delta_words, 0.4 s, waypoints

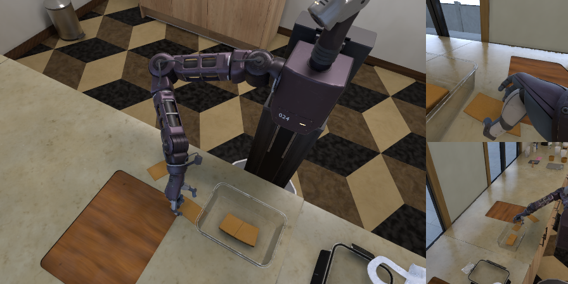R -42 805 295, 48 82 -31, -56 1 -83, 41, tips 13 3 98, 13 76 99, 5 37 62, -8 34 55, -18 33 50. Camera 841, 4 83 56, 100 -5 0

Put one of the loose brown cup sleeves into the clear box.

R left 1 down 32 tipaway 0t500500500m500500500r500500501l500500501
